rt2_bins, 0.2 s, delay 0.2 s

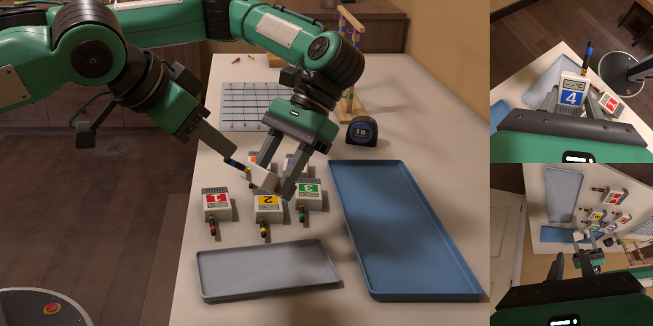R 614 348 233, 7 70 -71, -99 12 1, 29. L 588 456 129, 3 -61 -80, -100 -7 1, 49. Camera 1109 34 506, -72 52 -46, 58 81 0

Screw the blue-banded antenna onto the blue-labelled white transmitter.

0 129 128 128 128 128 128 93 87 142 118 155 136 166 164
